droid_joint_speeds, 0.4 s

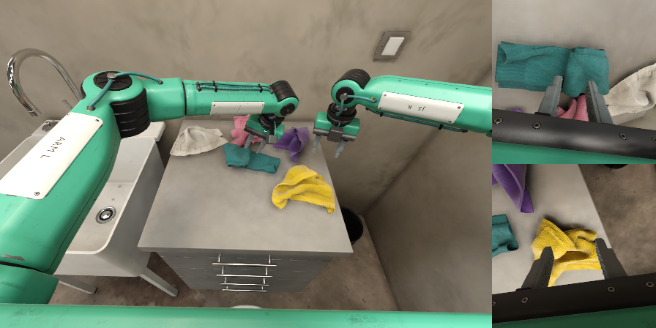R joints 96 46 -102 100 -87 82 -109, 598 -239 998, 0 0 -100, -29 -96 0, 56. L joints 92 2 -103 72 84 -94 -122, 646 -15 965, 9 34 -94, 18 92 35, 32. Torso joints 671. Base. Camera 135 1 1459, 66 1 -75, 2 -100 0

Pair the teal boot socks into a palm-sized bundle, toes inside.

[0.00, 0.00, 0.00, 0.00, 0.00, 0.00, 0.00, 0.49, 0.00, 0.02, 0.01, 0.02, 0.00, 0.00, 0.01, 0.71, 0.000, 0.000, 0.000, 0.000]
